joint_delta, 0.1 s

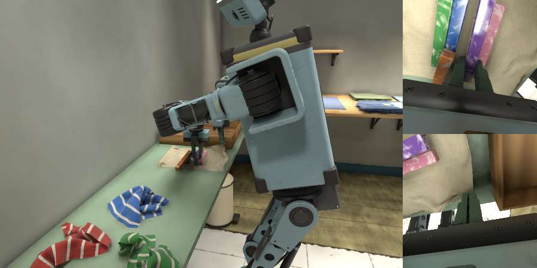R joints 99 72 -117 139 68 -72 70, 253 -298 59, -9 1 -100, 0 -100 -1, 2. L joints 84 -13 -98 78 70 -82 8, 337 -160 34, 0 -2 -100, -100 -8 0, 18. Torso joints 485. Base. Camera -40 988 548, 28 -90 -32, -96 -28 -3

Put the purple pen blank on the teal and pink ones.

R500500500500500500500501 L500500500500500500500516 B500500500
